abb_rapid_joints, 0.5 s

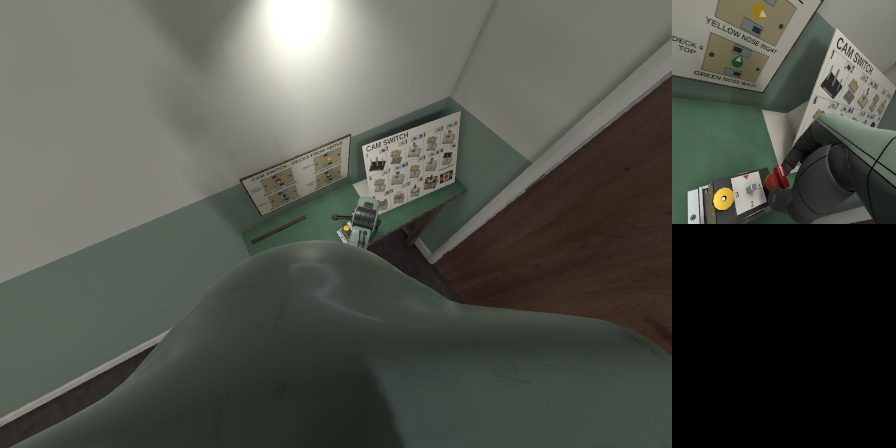R joints 29 -3 107 -1 -65 1, 509 -216 123, 1 -1 -100, 87 -50 1, 8, tips 20 38 148, 21 77 150, 8 53 76, -14 51 68. Torso joints 805. Camera 92 -14 965, 44 -10 -89, -22 -98 0
MoveAbsJ [28.6,-3.4,106.5,-1.0,-65.5,1.3], vmax, fine, tool0;
g_MoveTo 8.0;
Set_thumb [19.6,37.9,148.4];
Set_index [20.7,76.7,149.6];
Set_middle [8.2,53.4,76.1];
Set_ring [-13.6,50.8,67.9];
Set_torso [804.9];

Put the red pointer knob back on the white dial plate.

MoveAbsJ [25.9,-4.6,107.8,-2.4,-65.8,4.3], vmax, fine, tool0;
g_MoveTo 0.0;
Set_thumb [20.6,47.9,145.4];
Set_index [21.6,66.7,146.6];
Set_ring [-13.6,51.8,67.1];
